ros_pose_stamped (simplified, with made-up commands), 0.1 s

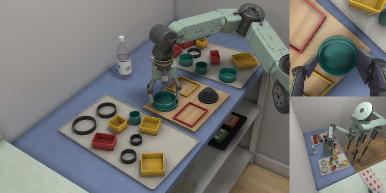R 647 88 48, 0 0 -100, 81 59 0, 81. Base. Camera 49 944 883, 49 -61 -62, -81 -59 -6
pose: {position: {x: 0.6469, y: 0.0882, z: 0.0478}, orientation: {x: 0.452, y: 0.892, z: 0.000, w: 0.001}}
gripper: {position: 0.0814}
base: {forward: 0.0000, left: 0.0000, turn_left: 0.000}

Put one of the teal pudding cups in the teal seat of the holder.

pose: {position: {x: 0.6469, y: 0.0885, z: 0.0450}, orientation: {x: 0.452, y: 0.892, z: 0.001, w: 0.000}}
gripper: {position: 0.0719}
